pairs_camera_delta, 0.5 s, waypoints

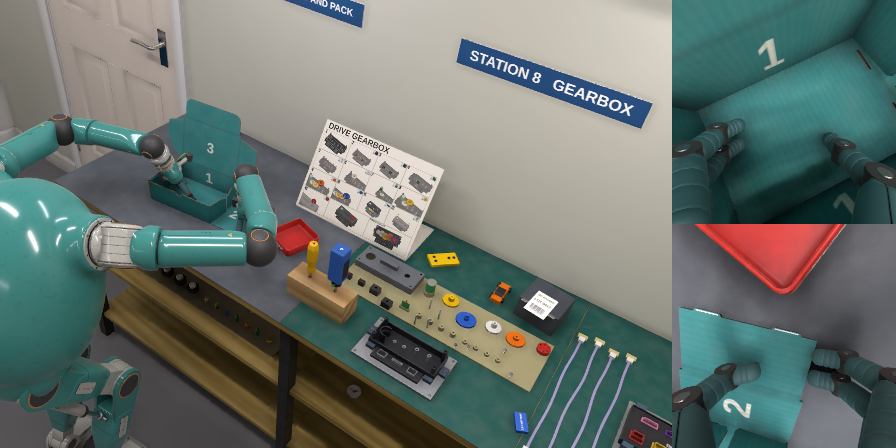R -272 22 1906, -8 68 73, -21 71 -68, 46, tips 0 -31 130, 12 34 131, -12 30 131. L -486 -105 2001, 25 53 81, 56 61 -57, 84, tips 0 51 145, 12 -50 147, -12 -51 147. Base. Camera 1273, 9 -76 -64

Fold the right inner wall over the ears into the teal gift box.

R: position x=+1 y=-8 z=-4 rotation rx=-4.2 ry=+16.3 rz=-20.8 grip=-5 thumb thumb_x=+0 thumb_y=+0 thumb_z=+0 index index_x=+0 index_y=-9 index_z=-2 middle middle_x=+0 middle_y=+0 middle_z=+0 | L: position x=-2 y=+12 z=+10 rotation rx=-0.6 ry=-0.4 rz=+0.5 grip=+2 thumb thumb_x=+0 thumb_y=+3 thumb_z=+0 index index_x=+0 index_y=+0 index_z=+0 middle middle_x=+0 middle_y=+3 middle_z=+1 | base forward=+0 left=+0 turn_left=+0.0
